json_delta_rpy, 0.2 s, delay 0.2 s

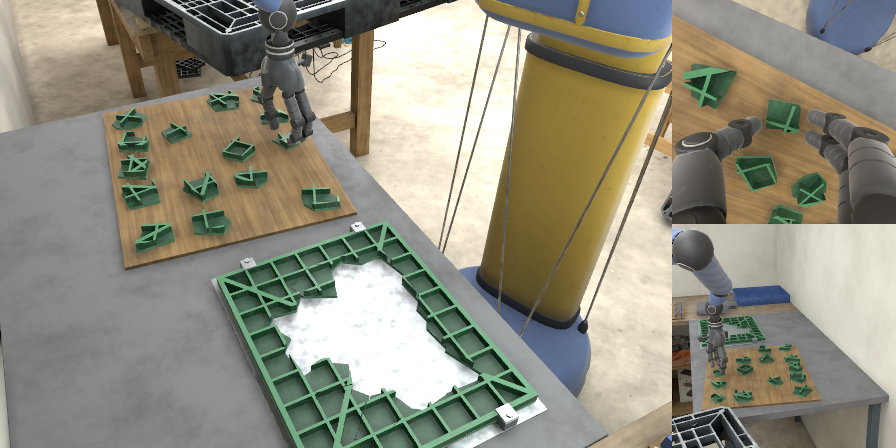R 451 -441 48, 0 0 -100, 7 100 0, 58, tips 0 -41 177, 15 40 179, -15 40 178. Base. Camera 1216 430 754, -55 -52 -65, -68 73 0

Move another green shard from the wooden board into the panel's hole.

{"arm": {"position": {"x": -0.4, "y": 0.3, "z": -3.0}}}
